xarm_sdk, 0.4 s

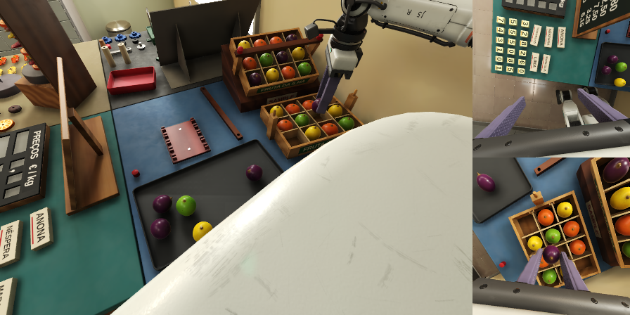R 344 -579 110, 0 2 -100, 62 -79 -1, 43. L 364 249 280, 0 0 -100, 0 -100 0, 128. Base. Head -42 52. Camera 126 -50 515, 46 -41 -79, -67 -74 0
right.set_servo_cartesian([344.4, -579.5, 110.3, -179.4, -0.7, 38.0])
right.set_gripper_position(285)
left.set_servo_cartesian([363.8, 248.6, 279.5, 179.9, 0.0, 0.1])
left.set_gripper_position(850)
base.move(0.0, 0.0, 0.0)
head.move(-42.0, 52.0)

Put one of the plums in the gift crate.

right.set_servo_cartesian([348.8, -614.6, 86.0, -179.9, -0.5, 38.1])
right.set_gripper_position(278)
left.set_servo_cartesian([363.9, 248.6, 279.5, 180.0, 0.0, 0.1])
head.move(-41.8, 52.0)
